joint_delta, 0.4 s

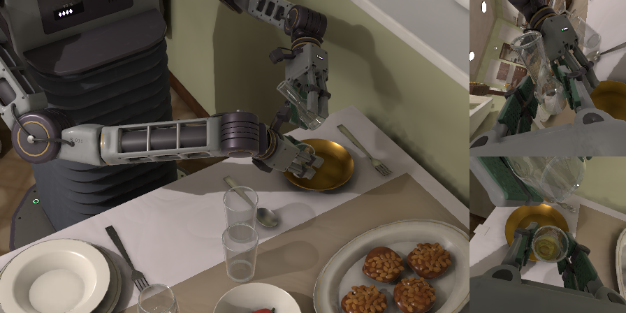R joints 49 -5 -52 68 -113 69 -45, 566 262 89, -6 71 -70, 100 8 -1, 44. L joints -21 34 17 131 -109 44 -81, 534 290 184, 80 -52 -28, -53 -41 -74, 47. Torso joints 281. Camera 1507 -465 1245, -62 37 -70, 52 85 -1

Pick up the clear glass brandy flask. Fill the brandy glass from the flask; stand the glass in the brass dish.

R527432495362544504368490 L445491590485604610699491
